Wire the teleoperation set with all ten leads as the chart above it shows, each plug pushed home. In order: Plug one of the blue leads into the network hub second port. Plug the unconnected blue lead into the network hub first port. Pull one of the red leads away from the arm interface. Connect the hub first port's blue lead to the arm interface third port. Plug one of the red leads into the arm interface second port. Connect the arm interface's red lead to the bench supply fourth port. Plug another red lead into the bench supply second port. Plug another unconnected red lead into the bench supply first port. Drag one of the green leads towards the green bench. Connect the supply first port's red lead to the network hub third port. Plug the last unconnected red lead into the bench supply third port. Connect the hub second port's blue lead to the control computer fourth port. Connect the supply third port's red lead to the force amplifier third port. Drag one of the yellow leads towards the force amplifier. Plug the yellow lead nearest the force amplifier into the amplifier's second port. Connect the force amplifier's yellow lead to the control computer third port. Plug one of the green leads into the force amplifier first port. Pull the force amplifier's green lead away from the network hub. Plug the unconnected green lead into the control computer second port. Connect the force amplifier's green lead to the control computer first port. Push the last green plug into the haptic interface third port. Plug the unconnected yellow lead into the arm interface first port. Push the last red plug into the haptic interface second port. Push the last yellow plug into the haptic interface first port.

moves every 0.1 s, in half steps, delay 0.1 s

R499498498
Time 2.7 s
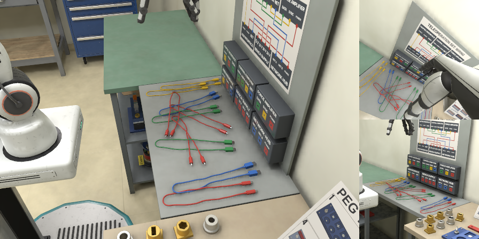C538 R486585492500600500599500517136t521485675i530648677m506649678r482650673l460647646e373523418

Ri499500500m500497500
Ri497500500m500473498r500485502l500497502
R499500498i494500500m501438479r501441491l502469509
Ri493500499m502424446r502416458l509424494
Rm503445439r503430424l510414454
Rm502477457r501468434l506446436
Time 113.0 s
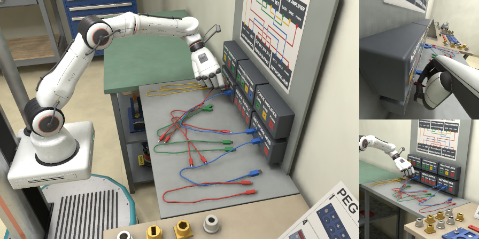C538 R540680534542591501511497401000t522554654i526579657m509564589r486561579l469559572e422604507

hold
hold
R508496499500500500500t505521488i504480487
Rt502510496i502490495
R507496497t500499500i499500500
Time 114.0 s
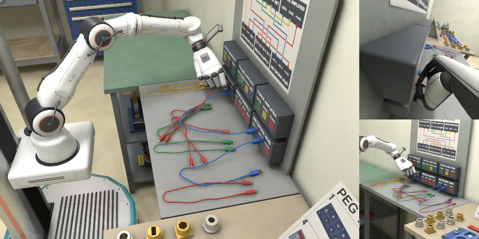C538 R542680534542591501511496401000t522551654i526581657m509564589r486561579l469559572e424605507

Rt502496500i499507500m500497510r500498505l500498504
Rt502499500i499507500m500499512r500497509l501497508
Rm499500508r500499506l501499504
R497500497i499504501m499501506r500500505
Ri499503502r500500503l501500502
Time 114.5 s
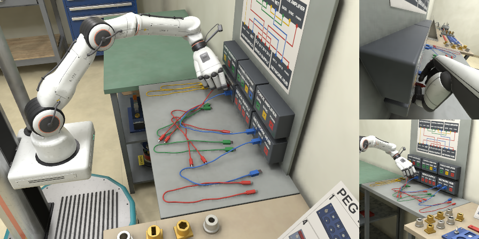C538 R542680534542591501511496401005t525547654i525587655m509562602r486558589l469556579e424605507

Rm500500503r500500503l500500502
R496502495r500500503l500500502
R491498495i499501501r500499502l500500503
R487494495i499500501r500499502
R475490493i500499501l501500502
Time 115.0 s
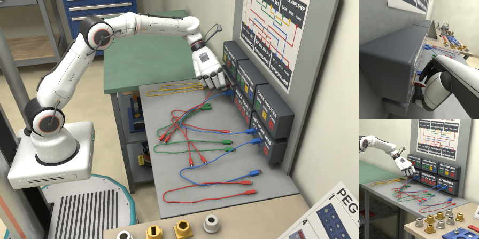C538 R541679533542591501511496401006t525547654i525589657m509561605r486558593l469556583e423604507

R466484491i501497499
R459478491
R459478491i500498499
R471486493
R487494495
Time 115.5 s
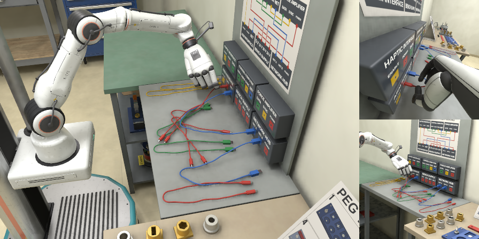C538 R532675531543590502511497401005t525547654i525587657m509561605r486557594l470556584e416597503

hold
hold
R474486485i500499500
R453476468500502500500i500498499
R466478447502508499500t500503499i501495498m500500497r500500497l500500498
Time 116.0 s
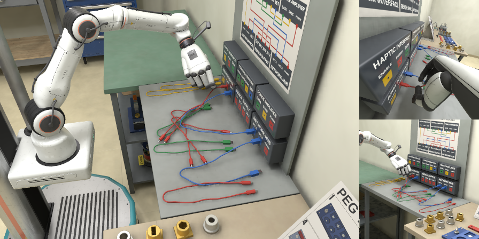C538 R529675530542591501511496401005t525547654i525587657m509561605r486557594l470556584e413595502

R493494427502516499500t500501500i500498499m500501500r500500499l500499500
R508500412502518499500t500503499i500497499m500501498r500500498l500500499
R507498405501518497500t500499501i500502501m500501502r500500502l501500502
R504498403501518497500m500500502
R504500403501520497500
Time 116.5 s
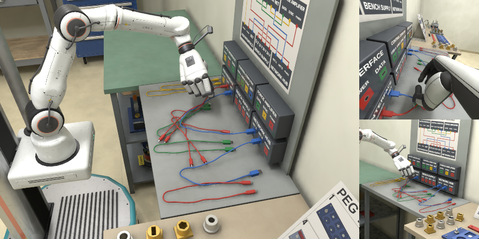C538 R527672507544590497497498400002t525549654i526585656m509562604r486557593l470556584e409589494

R506498404501520497500
R507498405501518497500
R506502408501518497500
R504512418499518498500
R501536447
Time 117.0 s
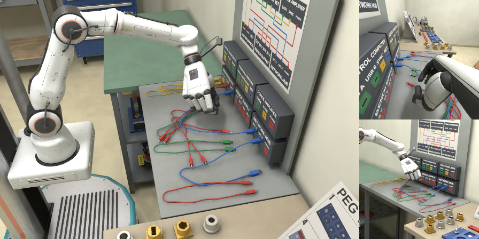C538 R529673481545589492480501402004t525548654i526586657m509562606r486557594l470556585e410588486

R500554476499504498500
R499540492
R497514499
hold
hold
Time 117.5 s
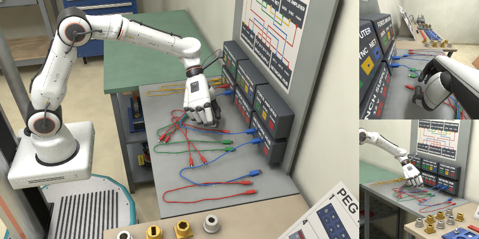C538 R530682476545589490476501403004t525548654i526586657m509562606r486557594l470556585e413589485

R517512495498504501500
R533524490497508499500
R531534491500510500500
R521530493
R511528495499502498500
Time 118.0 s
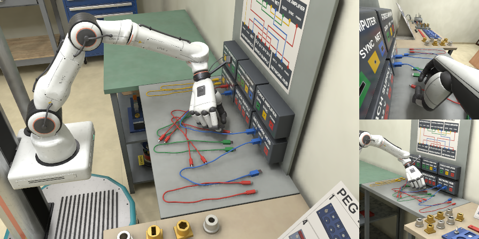C538 R536687475544589487471500404004t525548654i526586657m509562606r486557594l470556585e420594487

R501528497
R497524499
R497520499
hold
R497502499
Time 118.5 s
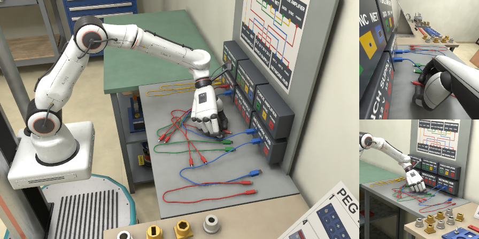C538 R537694474545588486471500404003t525549654i526586656m509562606r486557594l470556585e424597488

Ri499500500
Rt499499501
Rt499502500i500497500
Rt499504500i500495500
R499504498
Ri500495500
Rt499498501i500499500
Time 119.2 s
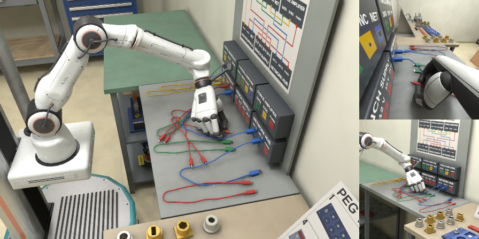C538 R537694475545588486471500404000t525551654i526582656m509562605r486557594l470556585e424597488

Rt500503499i501495498m500500498r500500498l500500498
Rt501509496i502491495m500499495r500500496l500500496
R497502499t501513495i502488494r500500496l501500496
Ri502489494m500500495r500500496l501501496
Rm500500495r500500496l501501496
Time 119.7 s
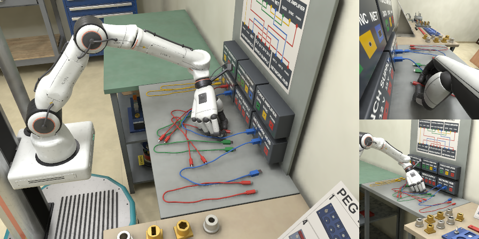C538 R537694475545588486471500404000t525552653i526579655m509561601r486557591l470556581e424597488

Ri502489495r500500496
Rt501512495m500500496r500501496l500501497
Rm500500496r500501496l500501497
hold
Ri502488494m500501496r499501496l500501497
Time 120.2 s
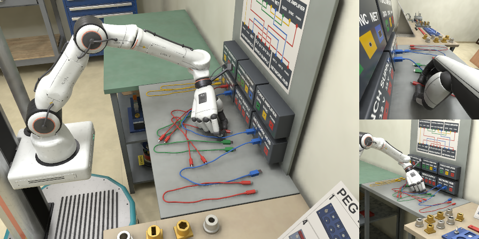C538 R537694475545588486471500404000t525553654i526579656m509561594r486558584l470558576e424597488

hold
hold
R497488497t502519490i504483490m500502499r500502499l500501499
R497474497t503523488i505479487m500502499
R497466497500496500500i504480488m500501499r500502499
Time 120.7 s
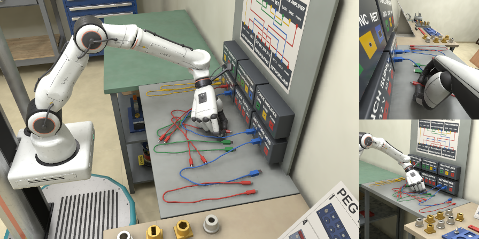C538 R536693474545588486470500404000t525553654i526578656m509563590r486559581l469559573e423597488

R495468493500490500500t502518491i503484491m500501498r499502498l500500499
R492470491500480500500t501513494i502487494m500501497r499501497l500501498
R488470488500472500500t501512494i501489494m500501498r499502498
R486470487500468500500r500501499l501500500
R486470487500466500500t502514492i503486492m500499501r500501501
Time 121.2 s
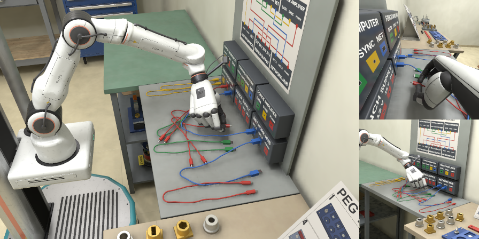C538 R535685473546588492484500401000t525553654i526579656m509565587r485561578l468560571e415591484

R488472488500466500500t502517491i503484491r500500501
R495478489500470500500t503519490i504482489
R518490497500478500500t503522488i504480487m500500501
R538500501500488500500t503524487i505478486
R529504503t503522488i505479487
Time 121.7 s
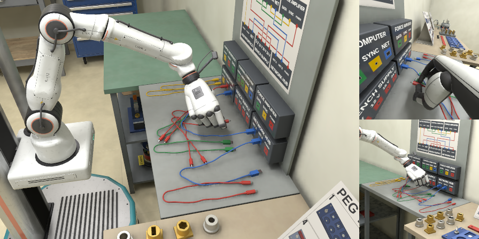C538 R535679471546588506514499401000t525553654i526578656m509564588r486561579l469560572e404584479

R512500502500498500500t502520489i503481488
R500496500i504481488
Rt502516492i503484491m500500499r500500499
Rt501512494i501488493m500501498r500501498l500500499
Rt501510495i501490495m500500499r500501499
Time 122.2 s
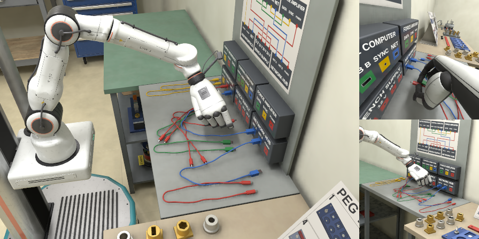C538 R539680472546589507516500401000t525553654i527578656m509564589r486561579l469560572e407586479

R508498499501500502500l501500500
R524498500500502504500m500500501r500500501
R536500502499502507500
R535500505t501512494i502489494m500500501l500500501
R526498504t502514492i503486492
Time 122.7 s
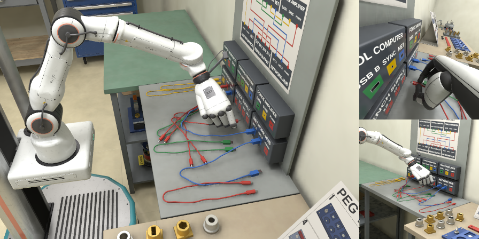C538 R544680472543590506515500401000t524553655i526579656m509564588r486562579l469560571e412588480

R519496503t502517491i503484490
R512496502t502516492i503485491
R507498501t501512494i502489494m500500499r499500499l501500499
R506498499t501510495l501500500
R504498500
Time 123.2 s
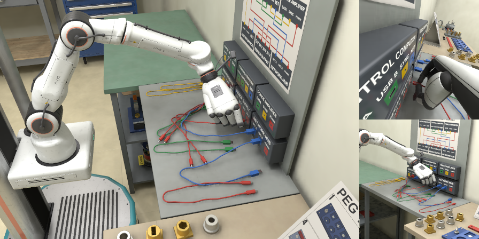C538 R549680473542590506515500401000t524553654i526579656m509564588r486562579l468560572e417591481

R504498500t501512494m500500501
Rt502514493i503486492r500500501
Rt502517491i503484490
Rt503519490i504482489
Rt503521488i503480487
